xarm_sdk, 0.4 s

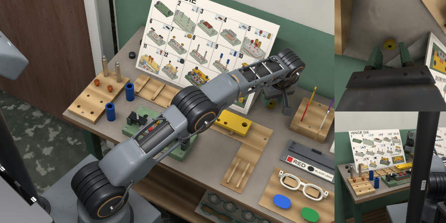R 683 -124 37, 7 12 -99, -85 53 0, 42. Base. Camera -248 -487 1152, 47 41 -78, 67 -74 1
arm.set_servo_cartesian([683.1, -124.4, 36.9, -180.0, 7.9, -122.2])
arm.set_gripper_position(384)
base.move(0.0, 0.0, 0.0)

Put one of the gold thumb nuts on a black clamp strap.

arm.set_servo_cartesian([682.3, -126.0, 17.5, -180.0, 7.9, -122.3])
base.move(0.2, 0.0, 0.0)
